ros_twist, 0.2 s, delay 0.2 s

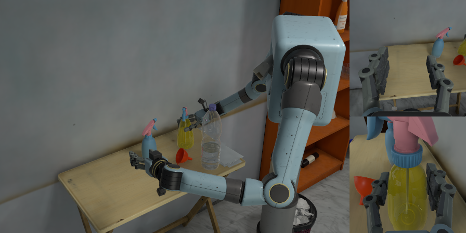R 477 -365 120, 79 58 -21, 60 -80 0, 59. L 530 227 351, 62 -76 -22, -78 -63 -4, 62. Camera 206 1383 1187, 15 -86 -50, -99 -17 -1

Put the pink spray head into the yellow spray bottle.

right_twist: {linear: {x: 0.000, y: 0.000, z: 0.000}, angular: {x: 0.00, y: 0.03, z: 0.00}}
right_gripper: {position: 0.087}
left_twist: {linear: {x: 0.000, y: 0.000, z: 0.000}, angular: {x: 0.00, y: 0.00, z: 0.00}}
left_gripper: {position: 0.062}
